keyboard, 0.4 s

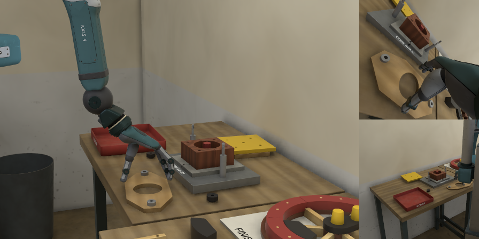R -88 465 1239, 4 99 -16, 99 -2 14, 96, tips 15 -12 123, 24 106 124, 6 106 125. Base. Camera 1361, 0 24 97, 100 0 0

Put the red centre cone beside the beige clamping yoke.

> d17 r73 w14 i1 q1 x34 thumb 0 17 1 index 0 -17 1 middle 0 -16 0
